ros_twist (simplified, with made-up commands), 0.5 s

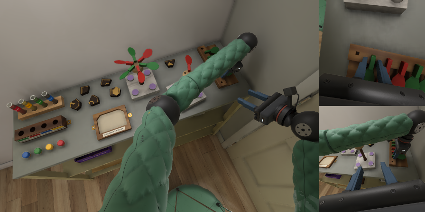R 571 -140 1102, 72 51 -47, 58 -81 0, 47. L 815 -144 902, -8 25 -96, 96 30 0, 25. Base. Camera 280 160 1696, 41 4 -91, -2 -100 -5

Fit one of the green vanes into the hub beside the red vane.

right_twist: {linear: {x: 0.000, y: 0.000, z: 0.000}, angular: {x: 0.00, y: 0.00, z: 0.00}}
right_gripper: {position: 0.047}
left_twist: {linear: {x: -0.001, y: 0.003, z: 0.001}, angular: {x: 0.00, y: 0.00, z: 0.02}}
left_gripper: {position: 0.000}
cmd_vel: {linear: {x: 0.000, y: 0.000}, angular: {z: 0.000}}
